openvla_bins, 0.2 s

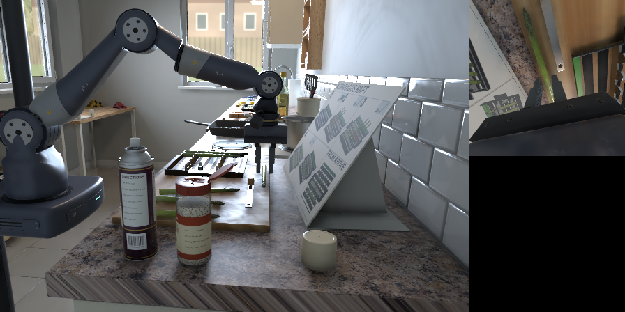R 82 34 941, -1 97 23, -100 -3 8, 22. Base. Camera 285, 1 -97 -23

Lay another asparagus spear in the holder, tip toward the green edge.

128 132 129 128 128 128 51 128 128 128
